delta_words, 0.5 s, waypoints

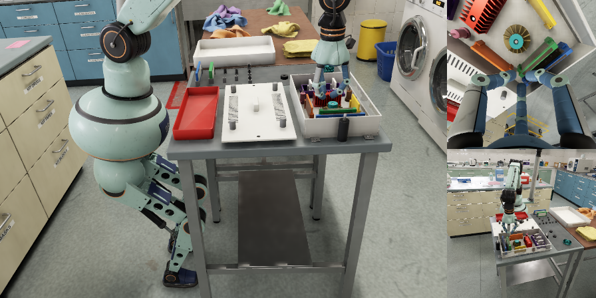R 251 419 903, -1 100 0, 19 0 -98, 18, tips 0 -19 145, 14 8 144, -14 8 144. Base. Camera 513, -4 54 84, 100 7 0

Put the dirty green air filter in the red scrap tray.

R right 31 near 17 cw 14 tipright 1 open 10t500497502i505502502m494503502 B500500500
